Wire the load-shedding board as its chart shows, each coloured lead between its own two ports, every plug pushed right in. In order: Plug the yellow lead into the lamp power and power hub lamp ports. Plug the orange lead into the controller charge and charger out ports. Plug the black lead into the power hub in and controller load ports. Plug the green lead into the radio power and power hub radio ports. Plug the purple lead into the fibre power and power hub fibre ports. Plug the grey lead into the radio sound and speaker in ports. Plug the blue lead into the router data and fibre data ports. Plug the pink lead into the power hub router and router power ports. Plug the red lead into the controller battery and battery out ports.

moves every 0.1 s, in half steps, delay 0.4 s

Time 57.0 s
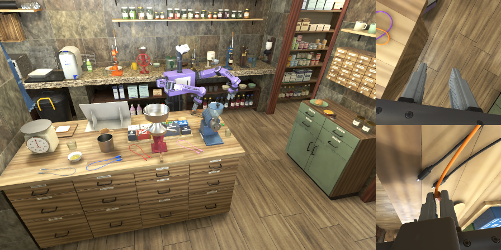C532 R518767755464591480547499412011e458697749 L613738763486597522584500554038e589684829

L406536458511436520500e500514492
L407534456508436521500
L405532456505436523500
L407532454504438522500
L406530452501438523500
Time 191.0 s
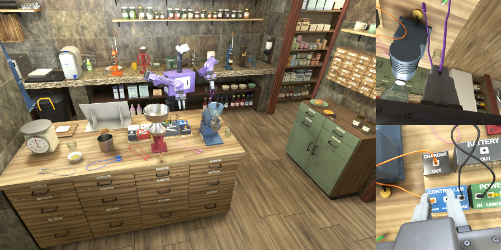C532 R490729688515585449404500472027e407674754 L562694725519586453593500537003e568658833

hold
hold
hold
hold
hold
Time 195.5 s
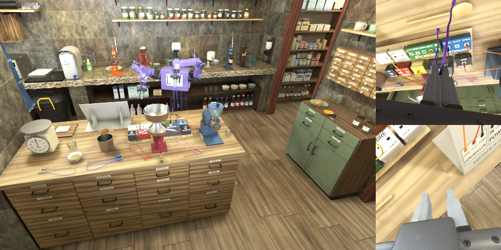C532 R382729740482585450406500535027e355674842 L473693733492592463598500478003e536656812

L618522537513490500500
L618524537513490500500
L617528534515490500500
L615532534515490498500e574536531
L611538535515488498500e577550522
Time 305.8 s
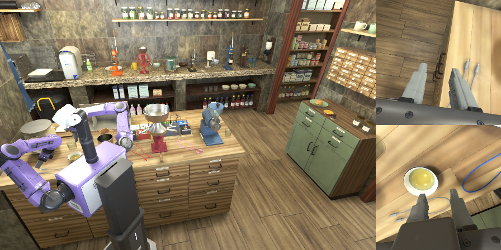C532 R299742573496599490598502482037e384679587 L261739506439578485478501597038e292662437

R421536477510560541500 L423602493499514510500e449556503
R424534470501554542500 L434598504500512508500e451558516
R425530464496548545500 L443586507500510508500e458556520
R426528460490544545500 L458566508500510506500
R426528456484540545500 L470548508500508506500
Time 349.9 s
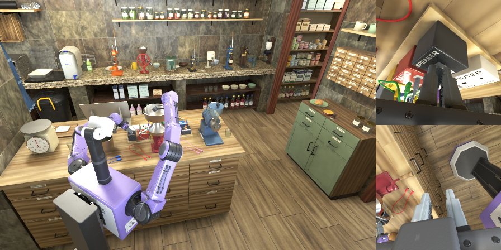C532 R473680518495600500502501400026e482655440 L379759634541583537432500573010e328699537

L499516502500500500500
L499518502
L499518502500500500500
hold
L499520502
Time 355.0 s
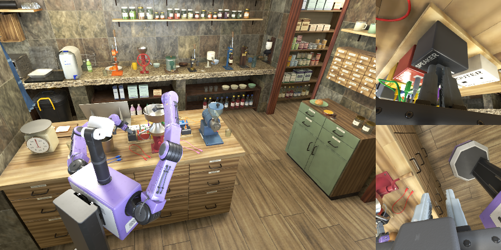C532 R473679518495600501502501400026e482655440 L379759634543581540432500573011e326699536

L505510506
L505510504
L506510502
hold
L506510500
L505510497
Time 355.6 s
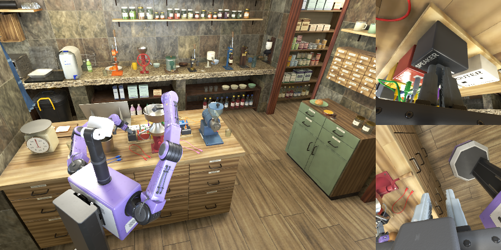C532 R473679518495600501502501400026e482655440 L379759634543581540432500573011e326699536

hold
L504508495
hold
L502510494
hold
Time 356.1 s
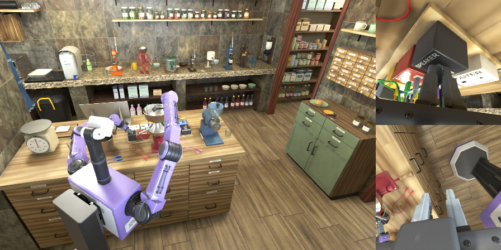C532 R473679518495600501502501400026e482655440 L379759634542581541431499573011e325699536

L500508494
L498508493
hold
L495510494
L493510496
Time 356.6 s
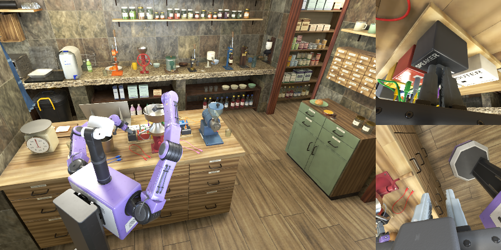C532 R473680518495600500502501400026e482655440 L379759634542580542431499573010e325699535

L493508496
R497500501 L490508497
L490510499497500503500
L489510501
L489510503
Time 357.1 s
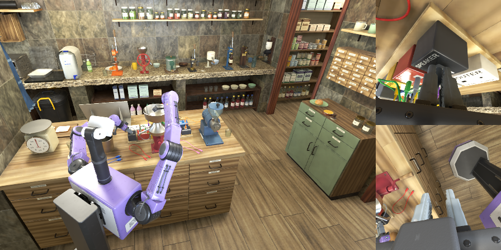C532 R473680518495600500502501400026e482655440 L379759634543580542431499573010e324699535

hold
L488510505
L487510507
L487510508
L489510509
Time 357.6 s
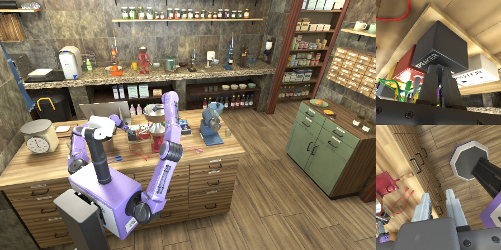C532 R474680518495600501502501400026e481655440 L379759634544580541432500573010e324699536

R497500503 L491510510
L493512508501500503500
L496512507501502503500
L498512506501504503500
L499512502501504503500
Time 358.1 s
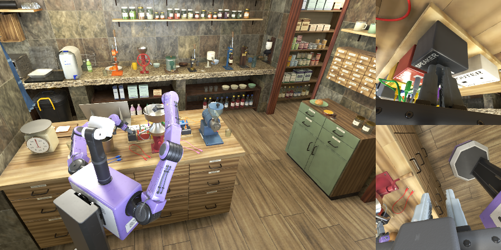C532 R474680518495600501502501400026e481655440 L379759634544581540432501573011e325700536

L502512501499506502500
L503510499
R501502503 L504510499499506502500
hold
hold
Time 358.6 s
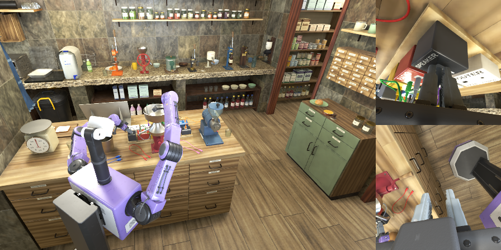C532 R473679518495600501502501400026e481655440 L379759634544580540433500575011e326700536

L505510497
L507510498
L509508497
R501500503
L510508495
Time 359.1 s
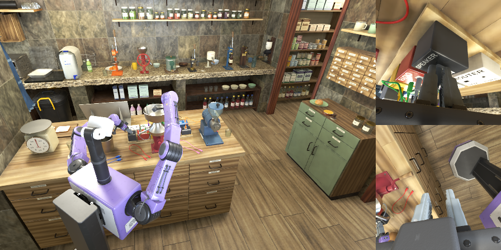C532 R473680518495600500502501400026e482655440 L379759634545580539435499576011e326700536

L511508493
L513508492
L514508490
L514508488
L512508489496500499500
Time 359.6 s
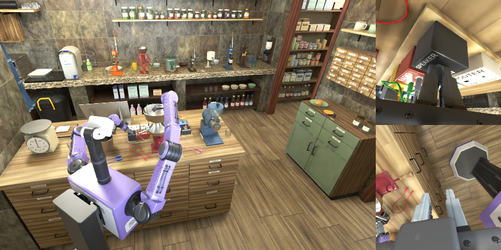C532 R473679518495600500502501400026e482655440 L379759634544581539435498576011e326699536

L509508492494498498500
L506508495494494498500
L503508499496494499500
L499506502496492499500
L498506506496492499500
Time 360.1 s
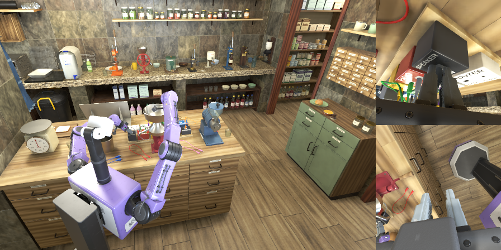C532 R473679518495600500502500400026e482655440 L380759634544580540435497576011e325699536

L498508508
L496508507498494499500
R498502506 L494508506
R498502506
hold
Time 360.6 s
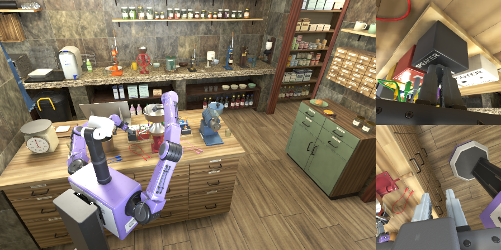C532 R473679518495600501502501400026e482655440 L380759634542581541431499572011e325698536

L494510505
L493510502501500503500
hold
L491510501
L490510499
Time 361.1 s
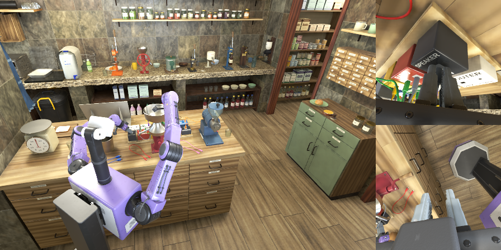C532 R473680518495600501502501400026e481655440 L379759634542581541429501571011e326699536

L490510497
L489512496
L487512496
L483512495
L483512493
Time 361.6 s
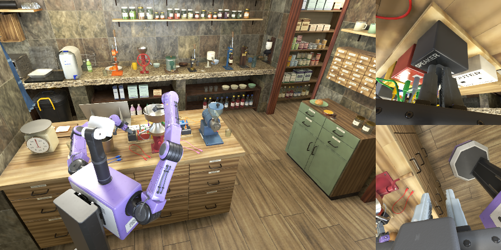C532 R473680518495600500502501400026e482655440 L379759634542580542430500571011e325698535

hold
hold
L489512496
L492512500
L493510502
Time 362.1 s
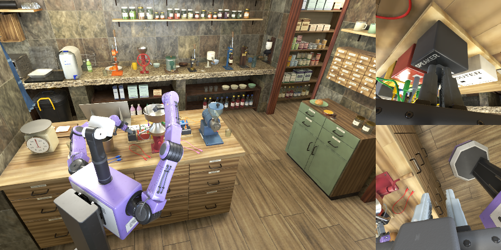C532 R474680518495600500502501400026e482655440 L379759634543580543429500571011e324698535

L497510503
L500510506
L502510507499502504500
L502510507
L505510506499502502500
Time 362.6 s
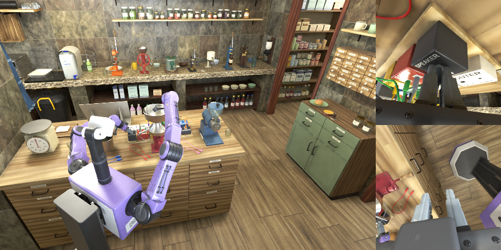C532 R473680518495600501502501400026e482655440 L379759634543580542429500571011e324698535

R501502504 L505510504499504502500
hold
hold
R503500503 L503510505
hold
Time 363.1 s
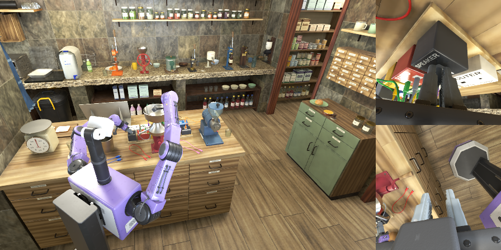C532 R473679518495600501502501400026e481655440 L379759634542581541430500572011e326698536

L501510504
L500508506
R500502506 L498508508
L498510508
L497510510
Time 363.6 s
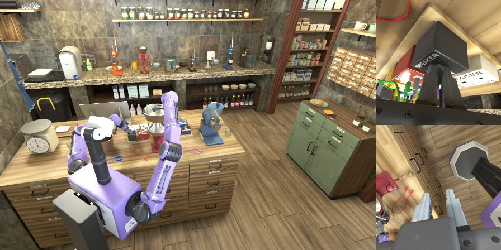C532 R473679518495600501502501400026e482655440 L379759634542581540431499573011e326699536

L495508511
L494510513
L491510516
L491510516
L491510516
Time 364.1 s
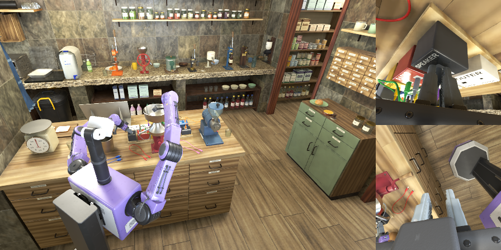C532 R473679518495600501502501400026e482655440 L379759634543581540432500573011e327699536

L490510513504500501500
R495502509 L491510510504502501500
L494512506504504501500
L496512501503506503500
L496512499501506503500
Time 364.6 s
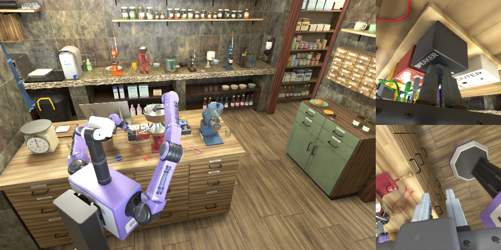C532 R474679517495600501502501400026e482655440 L379759635543581539432501574011e327700537

R499502504 L498512499
hold
hold
hold
hold
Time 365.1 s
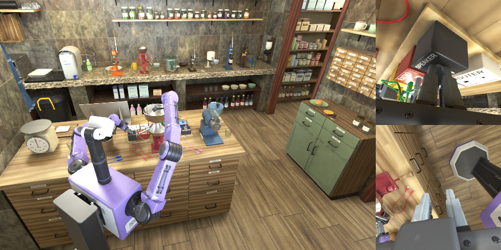C532 R473679518495600501502501400026e481655440 L379759634545580539435500576011e326700536

hold
L497512501496500505500
L497512501496500507500
L497512501493500508500
L497512501493500508500
R499500504 L497510501493500508500
L497512501494500506500
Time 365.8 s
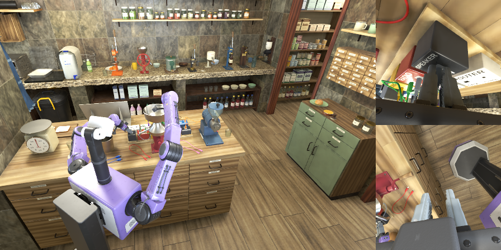C532 R473680518495600501502501400026e482655440 L379759634545581538435499576011e326700536

L496516501
L496520501
L496524501
L496526501
L496532501
